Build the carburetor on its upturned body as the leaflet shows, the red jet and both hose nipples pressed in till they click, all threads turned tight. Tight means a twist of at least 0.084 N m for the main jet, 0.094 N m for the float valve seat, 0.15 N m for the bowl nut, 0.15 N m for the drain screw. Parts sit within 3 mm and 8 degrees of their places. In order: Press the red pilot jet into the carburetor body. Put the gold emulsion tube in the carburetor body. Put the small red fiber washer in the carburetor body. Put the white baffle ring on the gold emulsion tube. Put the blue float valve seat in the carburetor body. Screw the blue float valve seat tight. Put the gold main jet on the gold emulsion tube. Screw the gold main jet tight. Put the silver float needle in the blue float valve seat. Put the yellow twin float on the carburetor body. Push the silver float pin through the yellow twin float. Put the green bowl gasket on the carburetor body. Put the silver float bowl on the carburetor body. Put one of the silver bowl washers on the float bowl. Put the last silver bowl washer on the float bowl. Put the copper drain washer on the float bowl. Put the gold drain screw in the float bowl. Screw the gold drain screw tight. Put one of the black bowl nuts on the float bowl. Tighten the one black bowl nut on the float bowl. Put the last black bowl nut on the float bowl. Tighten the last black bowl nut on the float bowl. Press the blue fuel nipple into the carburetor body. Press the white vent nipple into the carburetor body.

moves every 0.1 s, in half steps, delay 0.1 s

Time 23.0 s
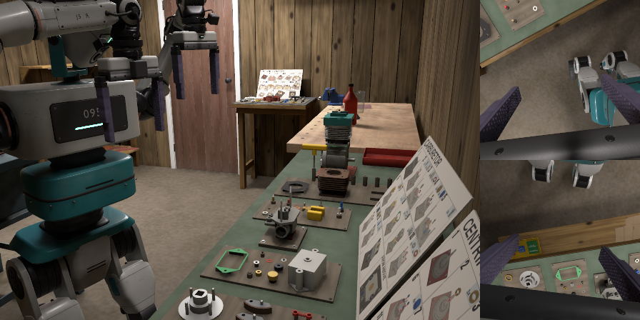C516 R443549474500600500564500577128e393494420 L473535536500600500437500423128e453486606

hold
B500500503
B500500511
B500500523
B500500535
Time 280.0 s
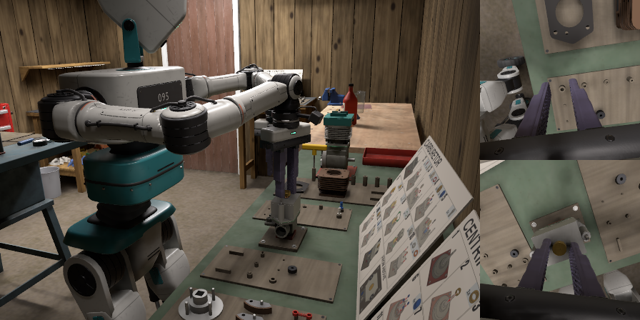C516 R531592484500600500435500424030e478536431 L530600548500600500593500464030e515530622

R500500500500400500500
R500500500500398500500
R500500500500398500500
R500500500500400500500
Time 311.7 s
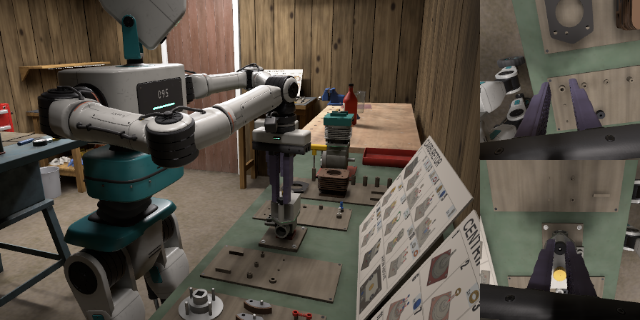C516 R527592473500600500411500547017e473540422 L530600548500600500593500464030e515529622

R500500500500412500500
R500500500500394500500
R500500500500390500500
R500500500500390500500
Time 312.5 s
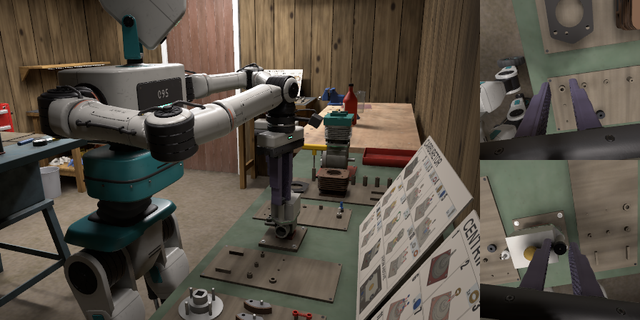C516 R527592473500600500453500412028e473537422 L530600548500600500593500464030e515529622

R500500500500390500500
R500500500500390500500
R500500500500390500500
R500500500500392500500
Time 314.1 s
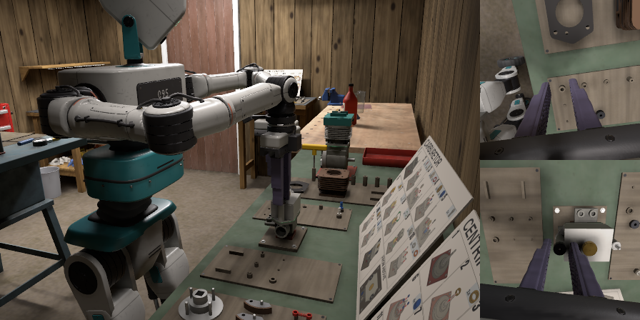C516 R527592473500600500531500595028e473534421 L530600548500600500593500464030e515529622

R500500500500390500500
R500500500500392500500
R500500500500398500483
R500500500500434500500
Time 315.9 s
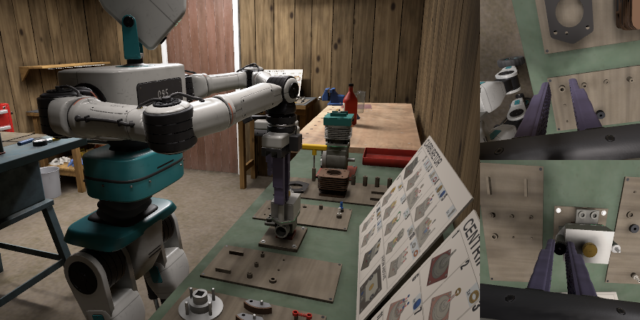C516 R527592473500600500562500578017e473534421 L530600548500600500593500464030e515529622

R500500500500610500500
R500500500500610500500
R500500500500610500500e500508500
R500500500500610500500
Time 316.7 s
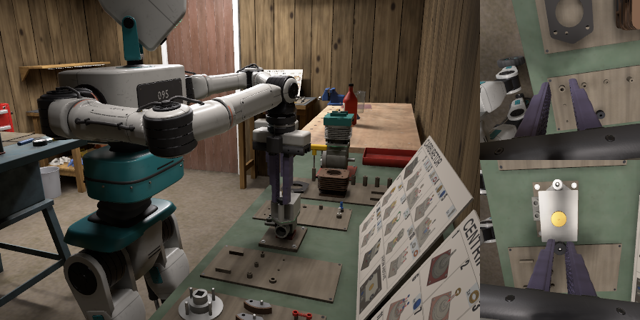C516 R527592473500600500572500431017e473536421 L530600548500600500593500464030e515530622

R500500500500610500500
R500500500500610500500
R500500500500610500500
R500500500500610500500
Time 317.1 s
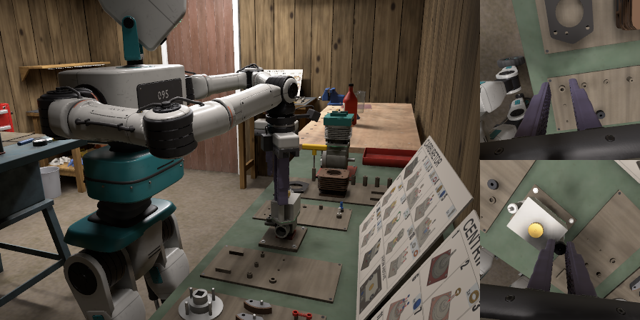C516 R527592473500600500497500400017e473536421 L530600548500600500593500464030e515530622

R500500500500610500500
R500500500500610500500e503514506
R500500500500610500500
R500500500500610500500
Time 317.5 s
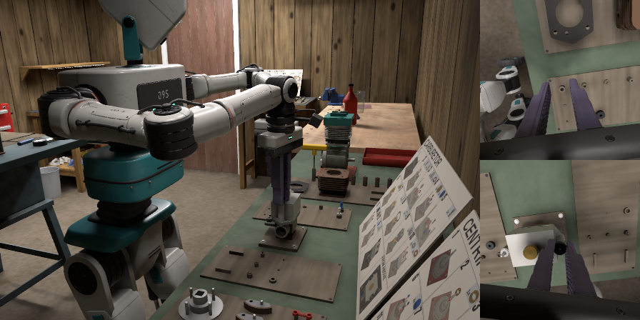C516 R527592473500600500424500434017e473538422 L530600548500600500593500464030e515529622

R500500500500610500500
R500500500500610500500
R500500500500612500500
R500500500500604500500
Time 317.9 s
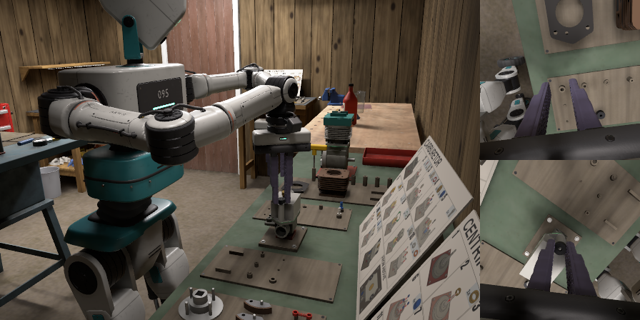C516 R527592473500600500401500512017e473539422 L530601548500600500593500464030e515529622

R500500500500564500500
R500500500500522500500
hold
hold
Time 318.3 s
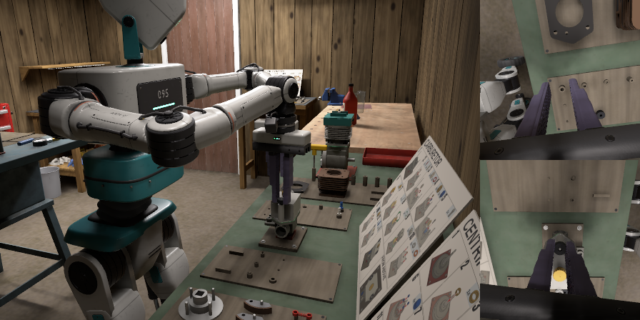C516 R527592473500600500413500549017e473540423 L530600548500600500593500464030e515529622

R500500500500498500510
R500500500500490500500
R500500500500452500500
R500500500500412500500
R500500500500394500500
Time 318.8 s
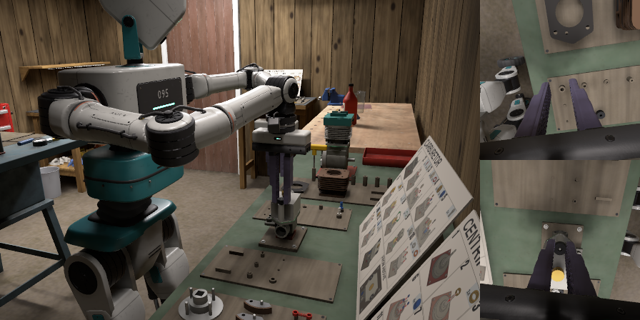C516 R527592473500600500403500526024e473539422 L530600548500600500593500464030e515529622

R500500500500392500500
R500500500500390500500
R500500500500390500500
R500500500500390500500
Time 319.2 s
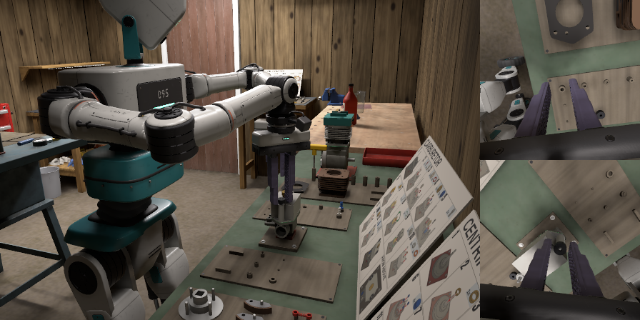C516 R527592473500600500415500447027e473538422 L530600548500600500593500464030e515529622

R500500500500390500500
R500500500500390500500
R500500500500390500500
R500500500500390500500
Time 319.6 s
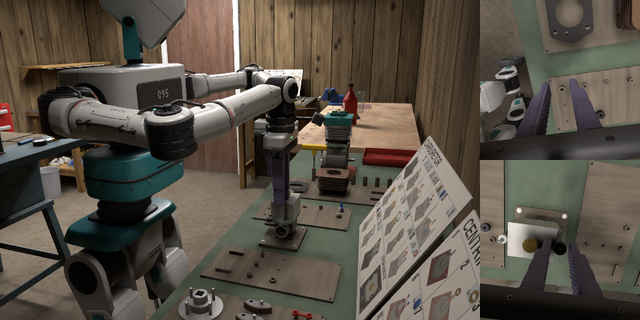C516 R527592473500600500482500402027e473537422 L530600548500600500593500464030e515529622

R500500500500392500500
R500500500500392500500
R500500500500390500500
R500500500500390500500
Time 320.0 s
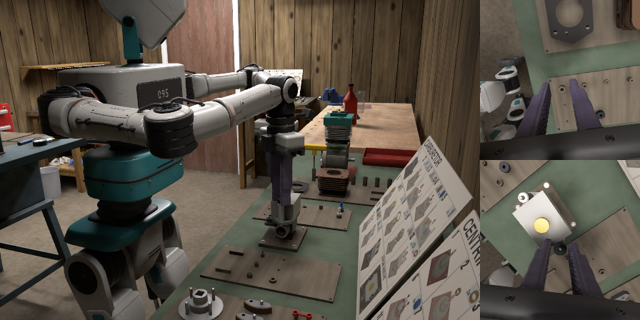C516 R527593473500600500560500420027e473536422 L530600548500600500593500464030e515529622

R500500500500390500500
R500500500500390500500
R500500500500390500500
R500500500500390500500
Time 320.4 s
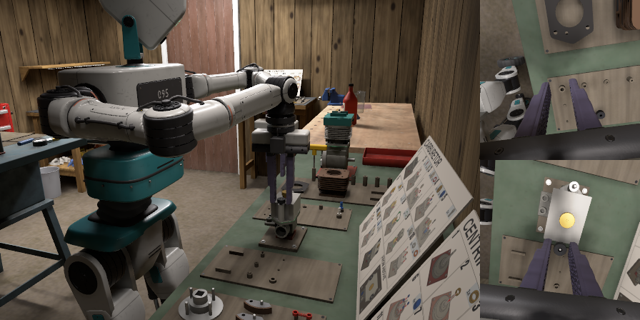C516 R527593473501600500600499491027e473535421 L530600548500600500593500464030e515529622

R500500500499392501500
R500500500499392501500
R500500500500390500500
R500500500500390500500
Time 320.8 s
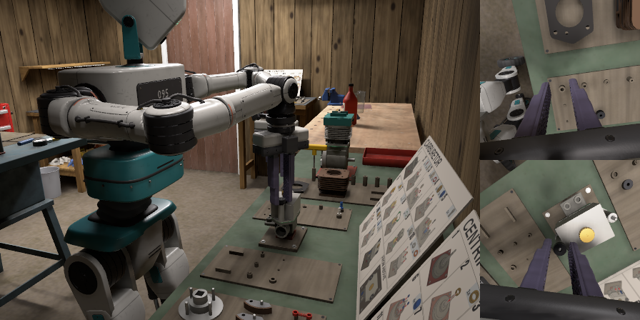C516 R527593473500600500575500567027e473534421 L530601548500600500593500464030e515529622

R500500500500390500500
R500500500500390500500
R500500497500390500500
R500500500500390500500
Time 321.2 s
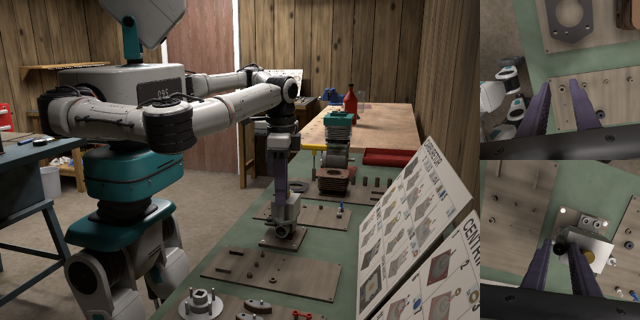C516 R527593473500600500501500600027e473534421 L530601548500600500593500464030e515529622

R500500500500398500484
R500500500500436500500
R500500500500476500500
hold
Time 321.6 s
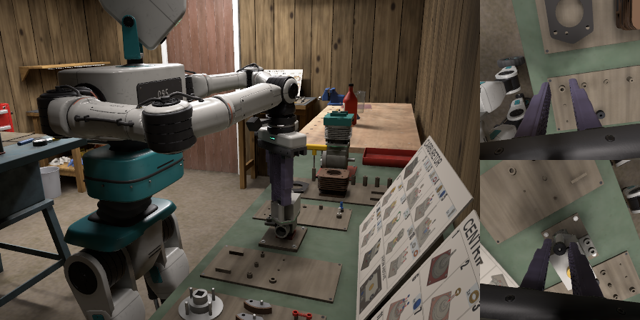C516 R527593473500600501445500583027e473534421 L530600548500600500593500464030e515529622

hold
hold
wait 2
R500500500500546500490
R500500500500590500500
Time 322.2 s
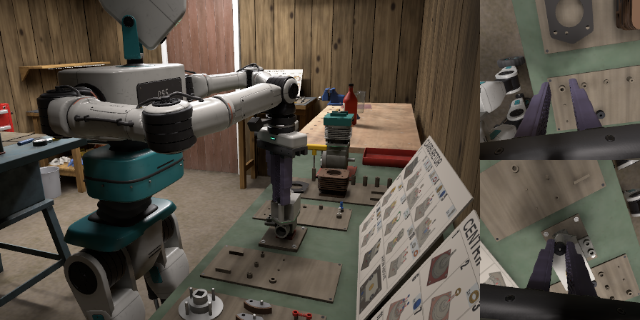C516 R527593473500600500448500585018e473534421 L530600548500600500593500464030e515529622

R500500500500606500500
R500500500500608500500
R500500500500610500500
R500500500500610500500
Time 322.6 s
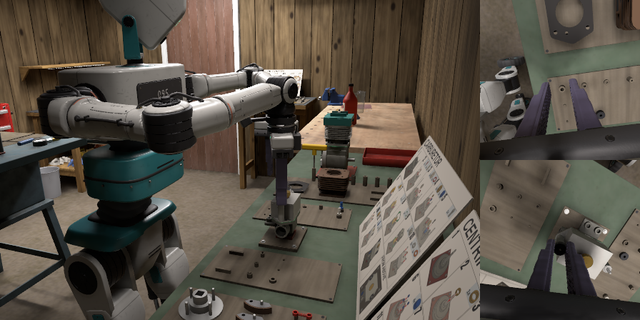C516 R527593473500600500525500597018e473534421 L530600548500600500593500464030e515529622

R500500500500608500500
R500500500500608500500
R500500500500608500500
R500498500500610500500
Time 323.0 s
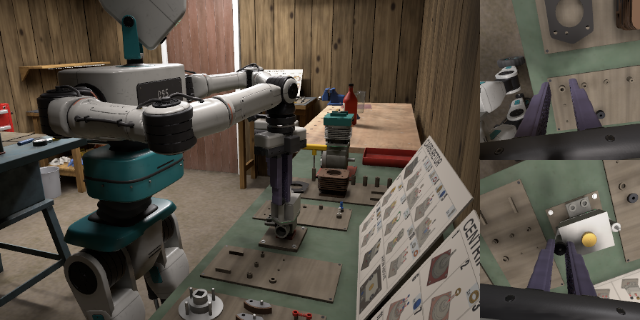C516 R527593473500600500588500548017e473534421 L530600548500600500593500464030e515529622

R500500500500610500500e500508500
R500500500500608500500 Le500498500
R500498500500608500500e499506499
R500498500500608500500 Le500494500
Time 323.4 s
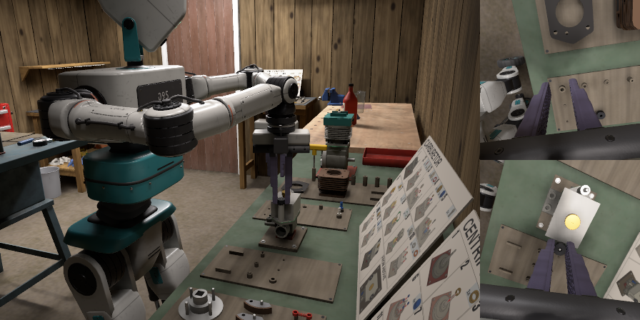C516 R527593473500600500595500468017e473535422 L531600548500600500593500464030e515530622

R500498500500610500500
R500498500500610500500
R500498500500608500500
R500498500500608500500e499508499
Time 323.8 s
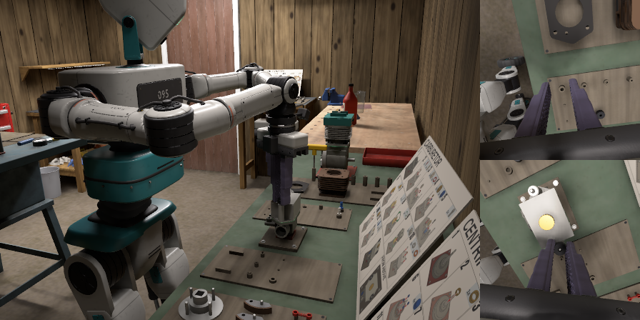C516 R527593473500600500541500409017e473536422 L530601548500600500593500464030e515529622

R500498500500610500500
R500498500500610500500
R500498500499608499500
R500498500499602499500
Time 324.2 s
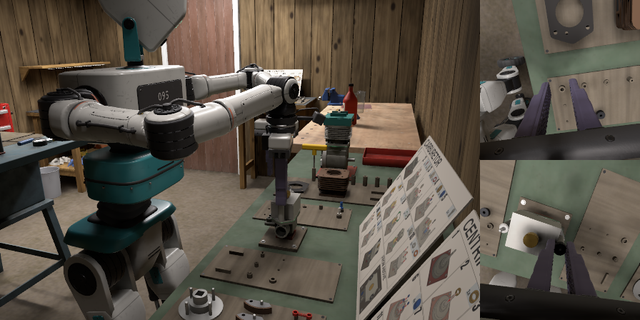C516 R527593473500600500462500408017e473537422 L530600548500600500593500464030e515530622

R500498500500564500500
R500498500500524500500
hold
hold
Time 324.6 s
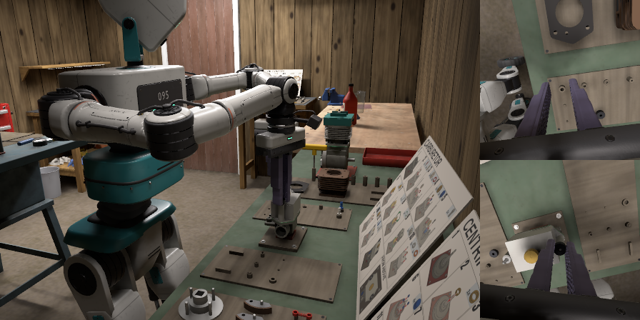C516 R527593473500600500430500429017e473537422 L530600548500600500593500464030e515530622

hold
hold
hold
hold
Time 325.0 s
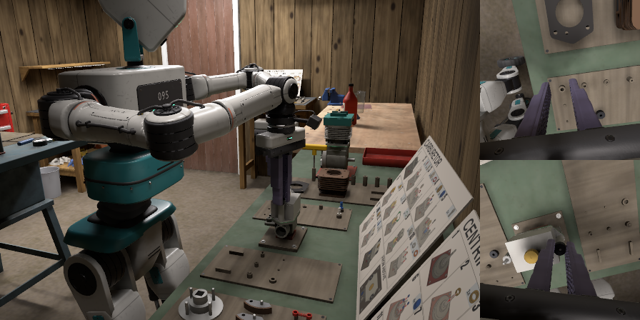C516 R527593473500600500430500429017e473537422 L530601548500600500593500464030e515530622

R500498500500526500500
R500498500500550500500
R500498500500538500500
R500498500500514500500
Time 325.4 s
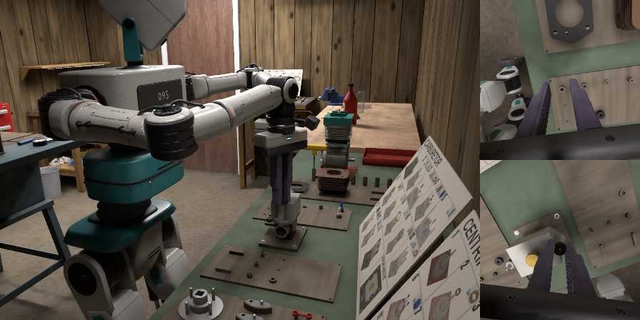C516 R527593473500600500416500446017e473537422 L530601548500600500593500464030e515530622

hold
hold
hold
hold
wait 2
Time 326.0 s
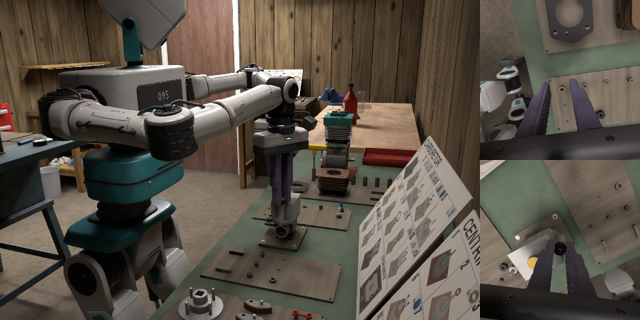C516 R527593473500600500415500448017e473537422 L530601548500600500593500464030e515530622

hold
hold
R500496500500528500500
R500496500500550500500
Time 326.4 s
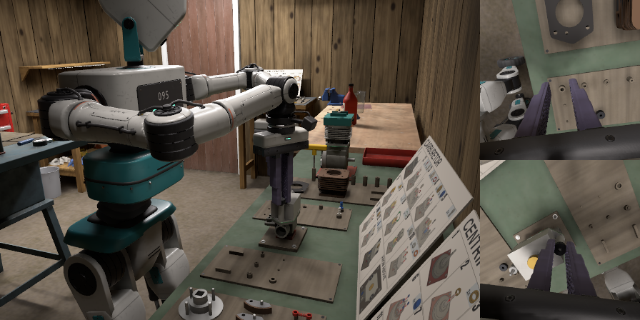C516 R527593473500600500411500454017e473537422 L530601548500600500593500464030e515530622

R500496500500538500500
hold
hold
hold
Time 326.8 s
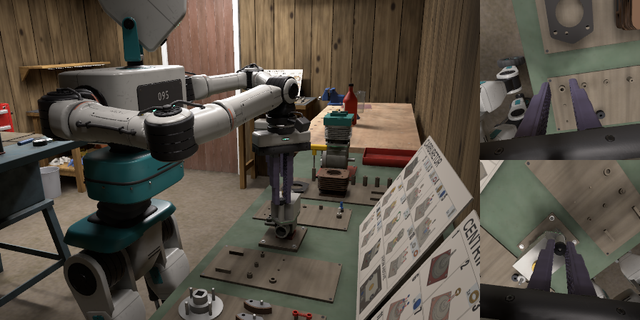C516 R527593473500600500405500470017e473537422 L530601548500600500593500464030e515530622

hold
hold
hold
R500498500500528500500
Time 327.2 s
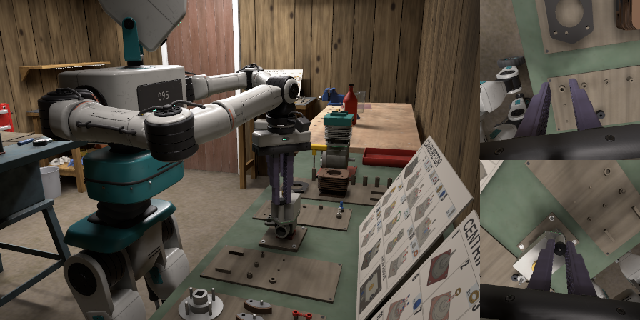C516 R527593473500600500405500470017e473537422 L530601548500600500593500464030e515530622

R500498500500552500500
R500498500500538500500
R500498500500514500500
R500498500500504500500
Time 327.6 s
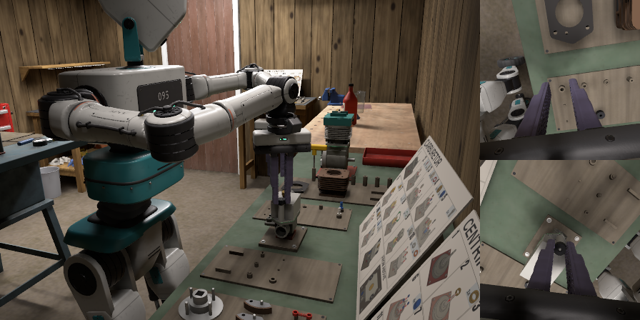C516 R527593473500600500400500493018e473538422 L530600548500600500593500464030e515530622

hold
R500498500500506500500
R500498500500528500500e502510504
R500498500500550500500
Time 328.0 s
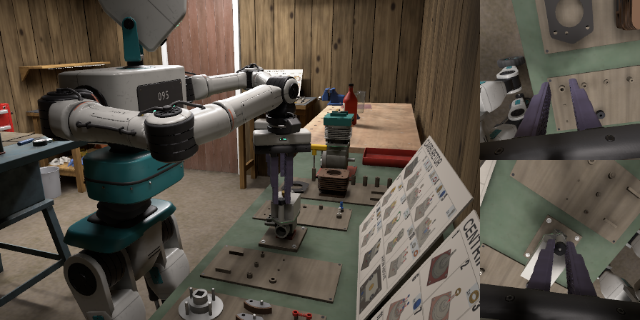C516 R527593473500600500400500502018e473539422 L530600548500600500593500464030e515529622

R500498500500538500500
hold
hold
R500498500500502500500
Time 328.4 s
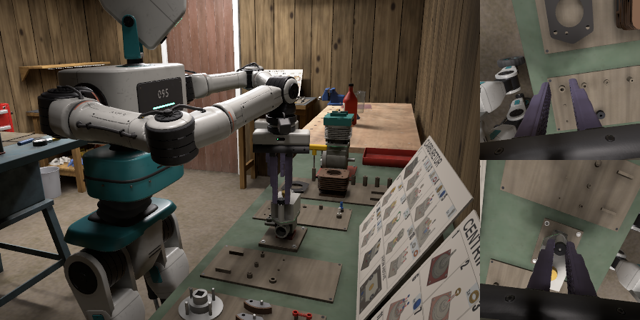C516 R527593473500600500402500518018e473539422 L530601548500600500593500464030e515529622

hold
hold
hold
R500498500500528500500
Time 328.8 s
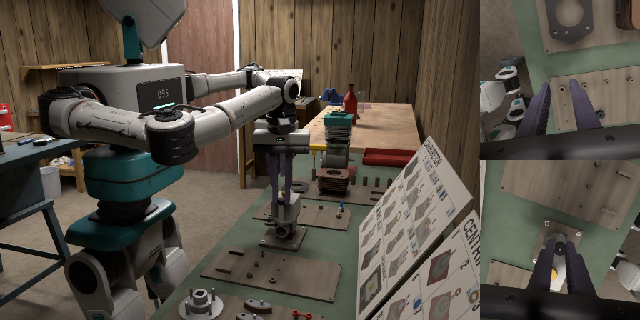C516 R527593473500600500402500518018e473539422 L530601548500600500593500464030e515529622

R500498500500550500500
R500498500500538500500
R500498500500516500500
hold
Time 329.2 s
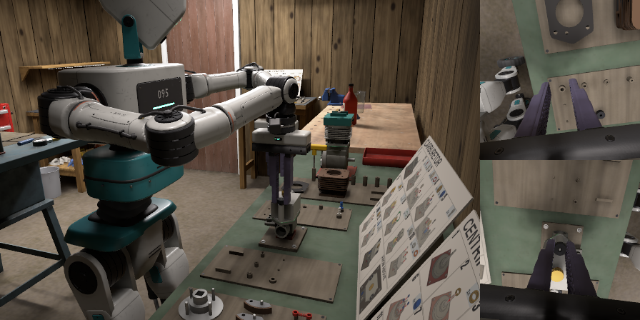C516 R527593473500600500409500541018e473540422 L530601548500600500593500464030e515529622

hold
R500498500500500500510
R500498500500492500500
R500498500500454500500
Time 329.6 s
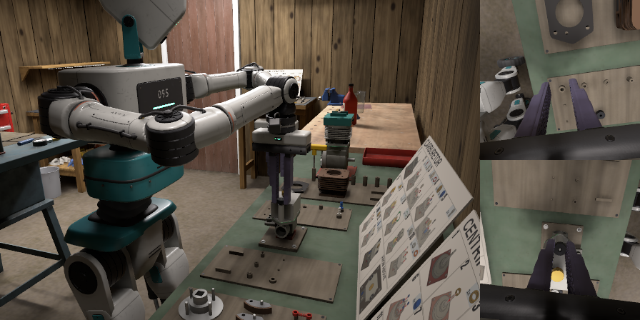C516 R527593473500600500408500539018e473540422 L530601548500600500593500464030e515529622

R500498500500414500500
R500498500500396500500
R500500500500394500500
R500502500500392500500
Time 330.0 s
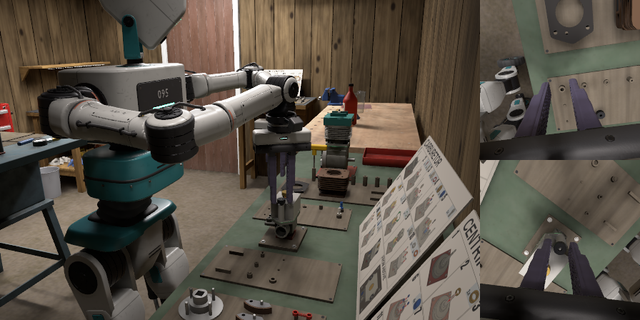C516 R527592473500600500405500469028e473538422 L530601548500600500593500464030e515529622

R500502500500392500500
R500500500500392500500
R500498500500400500483
R500500500500436500500
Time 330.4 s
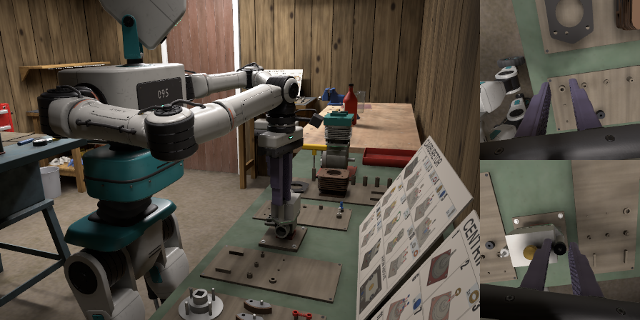C516 R527592473500600500455500410028e473537422 L530601548500600500593500464030e515529622

R500500500500476500500
hold
hold
R500500500500500500500
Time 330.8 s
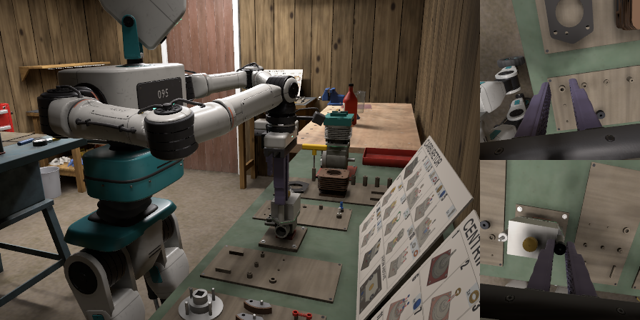C516 R527592473500600500466500406018e473537422 L530600548500600500593500464030e515529622

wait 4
R500500500500528500500
R500500500500550500500
R500500500500538500500
hold
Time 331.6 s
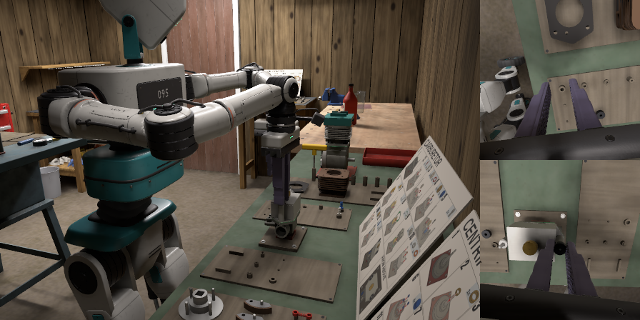C516 R527592473500600500447500415019e473537422 L530600548500600500593500464030e515529622

R500500500500504500500
hold
hold
hold
hold
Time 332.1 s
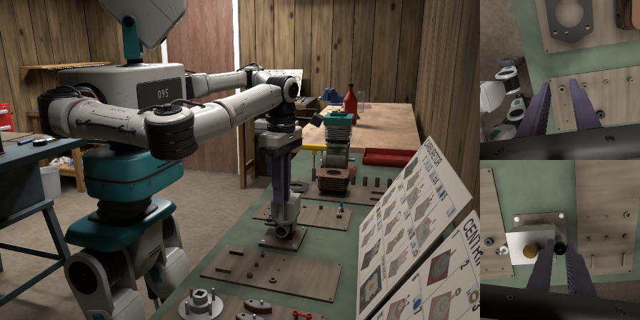C516 R527592473500600500444500417019e473537422 L530601548500600500593500464030e515529622

R500498500500500500510
hold
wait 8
R499502501
hold
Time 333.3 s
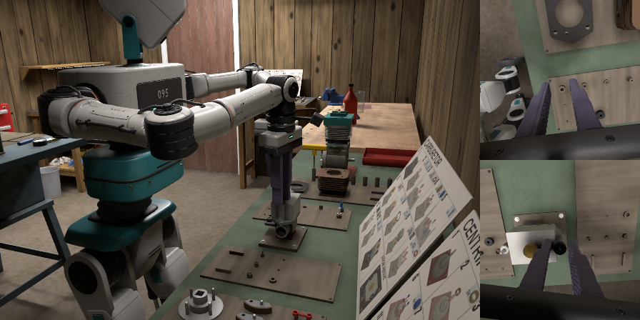C516 R527592473500600500444500417029e473537422 L530600548500600500593500464030e515529622

hold
hold
R497480497500498500500 L505502480500506500500
R491460492500490500500 L510506457500514500500
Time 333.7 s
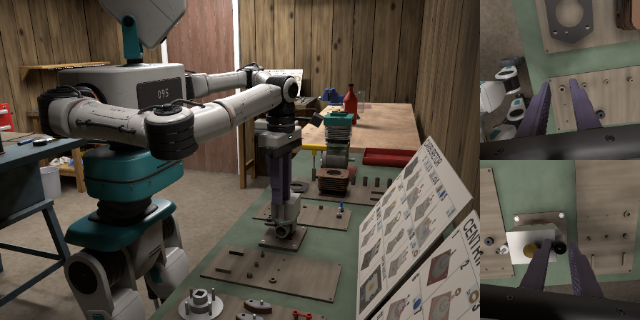C516 R526591473500600500445500417029e473536422 L531601547500600500593500463030e516529620

R472464471500462500500 L515508434500522500500
R449482452500434500500 L522510419500528500500
R436494440501418501500 L524510407500532500500
R432498438501414501500 L524514404499532499497
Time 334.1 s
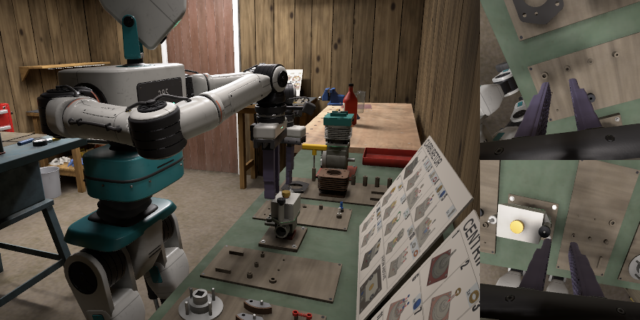C516 R517586464501600500484500401029e465535411 L535603530499600501583501445030e525529604

R432500438499412501500e434486435 L521522413499528499500
R432500438499412501500e430486440 L518530426499524499500
R433500440500412503500e428498446 L513536457499516499500
R433502440500412503500 L505536486
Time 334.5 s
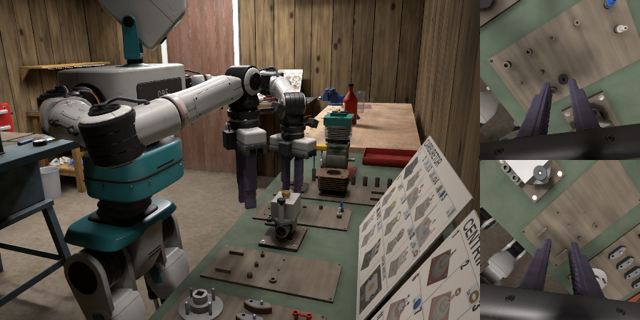C516 R502586450501600500549500413029e450533398 L539609515499600501572501431027e530532589

R433504440500412503500 L500522500
R433516443500416503500
R449544455500434500500
R468566470500456500500
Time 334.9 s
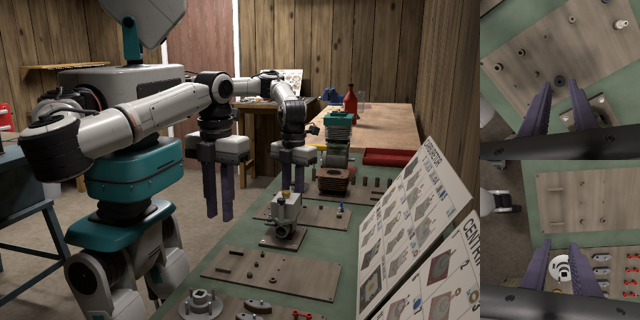C516 R489590438501600500589499455029e433537390 L539612515500600500572500431027e530534589

R484562485499478501500
R496546496
R500524500
R500508500
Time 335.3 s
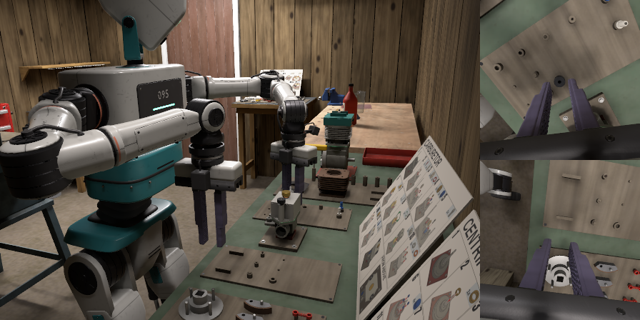C516 R487600436500600500593500464029e429541389 L539612515500600500572500431027e530534589

hold
hold
L500514500
L500528500
L499532501
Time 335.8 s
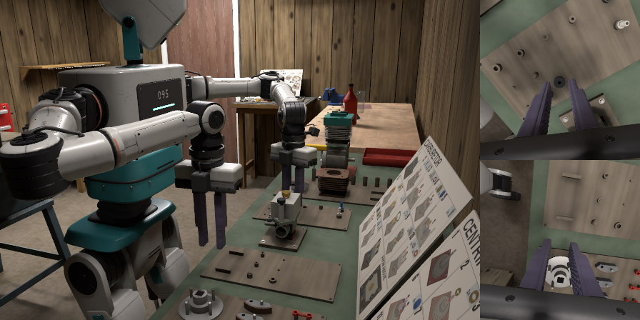C516 R487600436500600500593499464029e429541389 L539615515500600500572500431027e530535588

L500528500
L500524500
L500518500
L501510501
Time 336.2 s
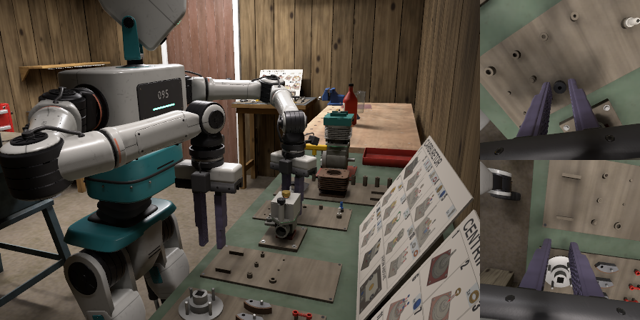C516 R487600436501600500593499464029e429541389 L539620515500600500572500431027e530538588

hold
L500500500
L500500500500500500484
Le501490496
hold
